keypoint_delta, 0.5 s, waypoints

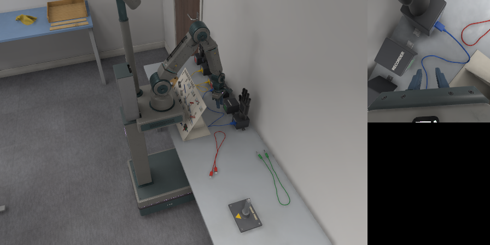R 225 1365 1478, 11 99 -9, -55 -1 -84, 34. Base. Camera 1465, -1 72 69, 100 2 0

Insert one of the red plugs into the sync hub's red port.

R510503357493503459453497507 B500500500
